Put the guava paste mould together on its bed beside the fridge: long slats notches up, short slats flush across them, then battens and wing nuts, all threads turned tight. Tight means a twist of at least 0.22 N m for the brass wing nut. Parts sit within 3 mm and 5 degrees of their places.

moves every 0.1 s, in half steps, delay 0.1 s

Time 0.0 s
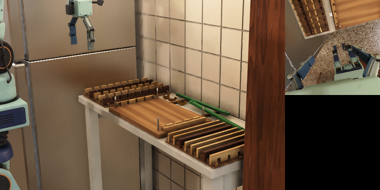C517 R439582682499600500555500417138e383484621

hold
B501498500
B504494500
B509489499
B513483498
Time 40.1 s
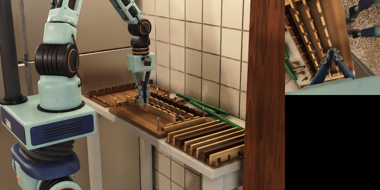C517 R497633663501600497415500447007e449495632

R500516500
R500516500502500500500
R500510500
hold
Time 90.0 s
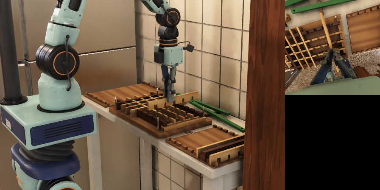C517 R516620643500600499553499415007e461490609

R446508584
R458518566
R478530534
R493530511
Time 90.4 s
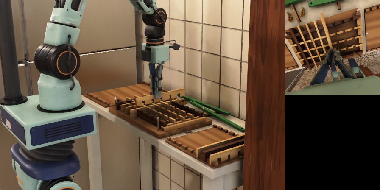C517 R508624655500600499554499416007e460491615

hold
R500502498502500500500
hold
hold
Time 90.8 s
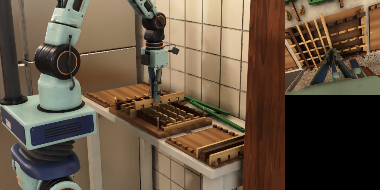C517 R508625654500600500554500416007e461492616

R502508500
R502516498
R502520498
R500518498
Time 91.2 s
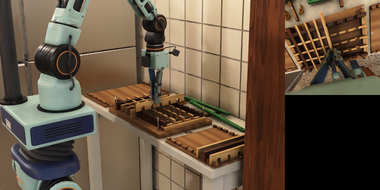C517 R509629654500600500554500416007e463493617

R500518500
R500520500
R500520500
R500520500
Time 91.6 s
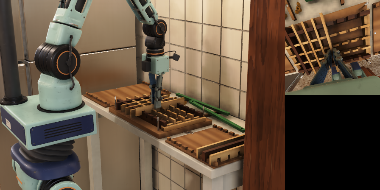C517 R509633654500600500554500416007e465494619

R500520500
R500518500
R500512500
hold
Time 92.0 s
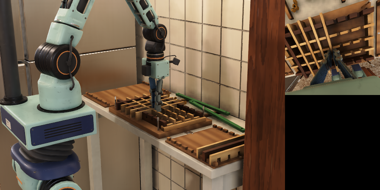C517 R509635654500600500554500416007e467496620

hold
R500506500500500500510
R500506500500500500509
hold
hold
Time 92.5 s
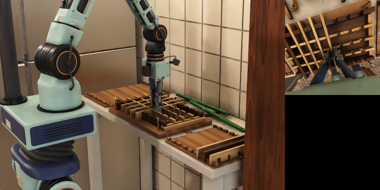C517 R509636654499600500554500416016e467496621

R500488498
R500472498
R510458482
R528450457
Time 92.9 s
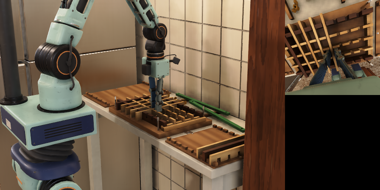C517 R509632654500600500554500416016e465494618

R542456434
R548468423
R551482419
R554492418
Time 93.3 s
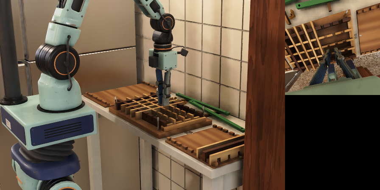C517 R518624639500600501554501416016e464491609

R554498414
R554500416
R552502415
R554502414
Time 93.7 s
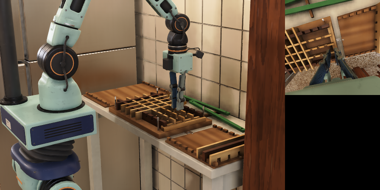C517 R529623621499600501554501416016e469492604

R554500414
R554500414
R552502415498500498500
R552506415
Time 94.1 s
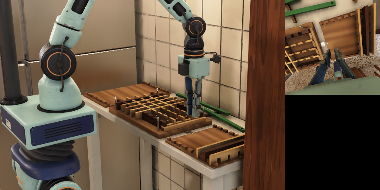C517 R542624600499600501554501416016e477495598

R552514417
R551526421
R545534430
R535534444
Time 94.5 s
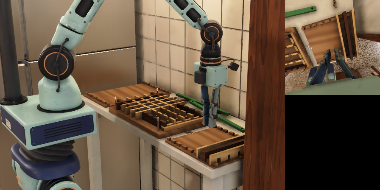C517 R552627585499600501554501416016e487501592

R522526464
R509512486
hold
hold
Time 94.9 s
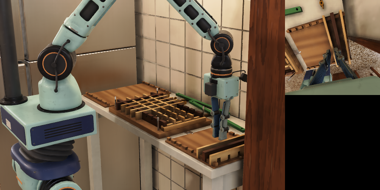C517 R556632579499600500554501416016e490504590

hold
R500508500
R500516500
R500524498
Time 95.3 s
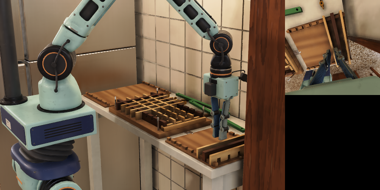C517 R556633579500600500554500416016e491504590

R502526498
R502522498
R502516500
R500510500
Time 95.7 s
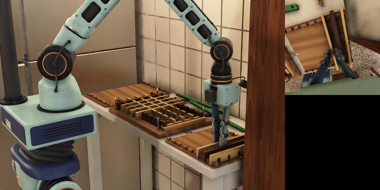C517 R556638578500600500554500416016e494507590

hold
hold
hold
R500500500498500500484
hold
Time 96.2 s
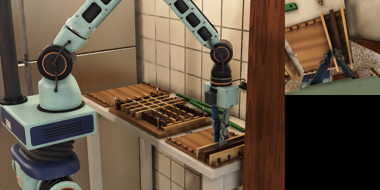C517 R556639578500600500554500416016e494507590

hold
hold
hold
hold
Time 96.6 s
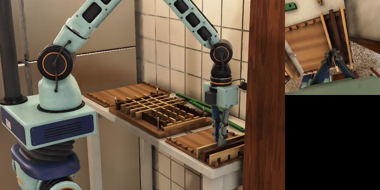C517 R556639578500600499554499416007e494507590

R500488500
R500468500
R494448507
R485434519
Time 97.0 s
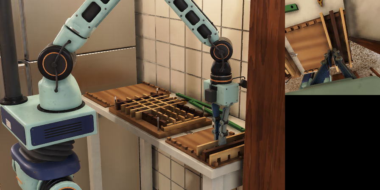C517 R556634578500600499554499416007e490504591

R475434539
R464440558
R452458575
R448480583
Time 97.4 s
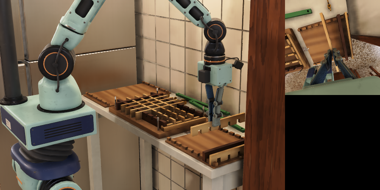C517 R548620591501600499554499416007e478496595

R446494586
R446500586
R443500590
R445500590
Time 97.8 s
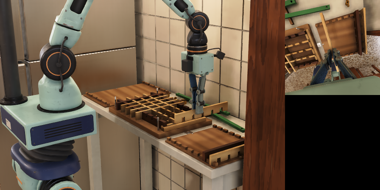C517 R536619610500600499554499416007e470492601

R446500586502500500500
R445500588
R445500588
R445500588502500502500
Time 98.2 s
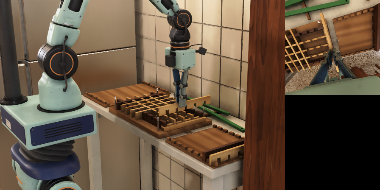C517 R525619629501600499553499416007e463490605

R446504586
R448508583
R459518564
R478530534
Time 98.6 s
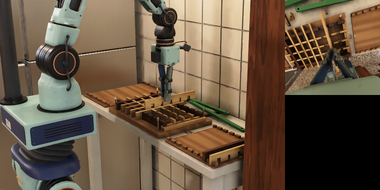C517 R514621646500600499554499416007e461490611

R494530509
hold
R500502500
hold
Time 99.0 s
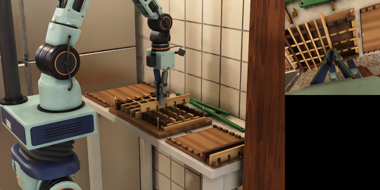C517 R513625647500600500553500415007e463492612

hold
R502508498
R502516498
R500520498
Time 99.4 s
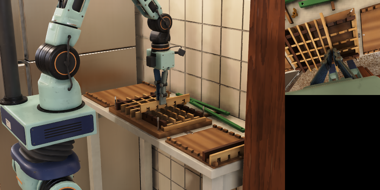C517 R513627647500600500554500416007e464492613

R500518500
R500518500
R500520500
R500520500
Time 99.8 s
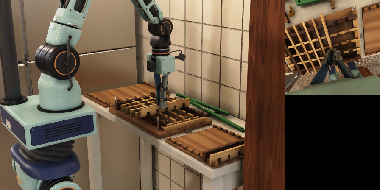C517 R513631647500600500554500416007e467494615

R500520500
R500520500
R500518500
R500510500
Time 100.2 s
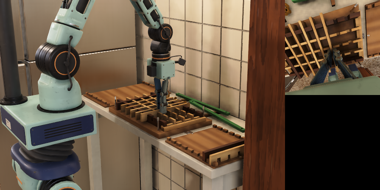C517 R513635647500600500554500416007e469495617

hold
hold
R500506500500500500510
R500506500500500500509
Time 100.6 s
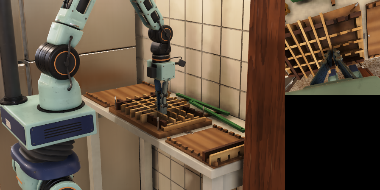C517 R514635647500600500554500416008e469495617

hold
hold
R500488500
R500470498
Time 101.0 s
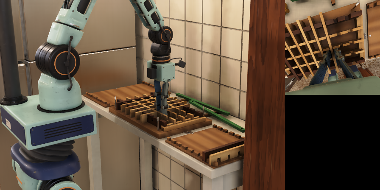C517 R514634647500600500554500416016e469495617

R513456480
R532450450
R545456426
R552470415500500500500
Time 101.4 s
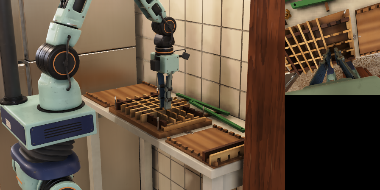C517 R520625635500600500554500416016e465492609

R555484412
R557494410
R557498410
R557500410
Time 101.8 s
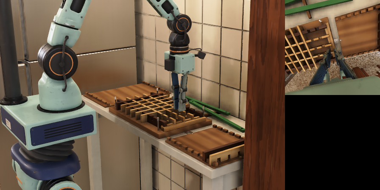C517 R533623616500600500554501416016e470492603

R558500408
R555500410
R557500410
R555500412
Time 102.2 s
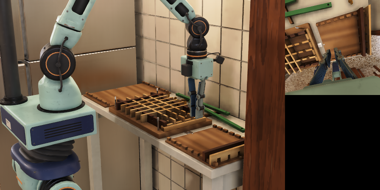C517 R545623596499600501554501416016e477495597

R557502410
R557504410
R555514412
R552528415
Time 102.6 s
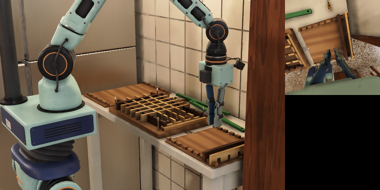C517 R557625577499600500554501416016e487501590

R548536425
R538536441
R523526462
R509512486
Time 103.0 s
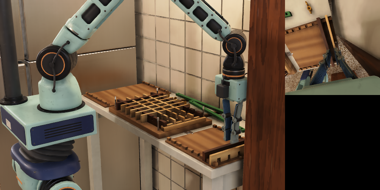C517 R563632566500600500554500416016e495508584

hold
hold
hold
R500508498
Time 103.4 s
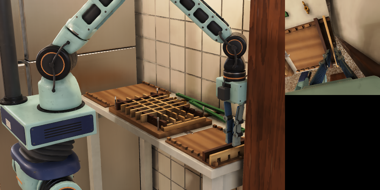C517 R564632566500600499554499416016e495509584

R500518498
R503526497
R503528497
R503524495504502501500
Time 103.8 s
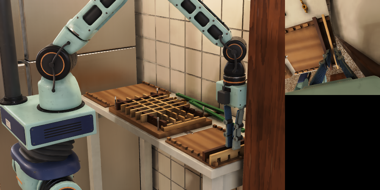C517 R564637566501600499554499416016e497510584

R501520496
R501514494
R501508496505500505500
hold
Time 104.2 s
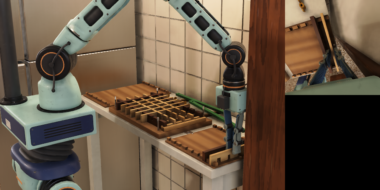C517 R564639566501600499554499416016e498512583

hold
hold
R503502497505500503484
hold
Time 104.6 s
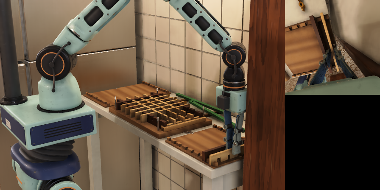C517 R564639566501600499554498416015e498512584

hold
hold
hold
hold
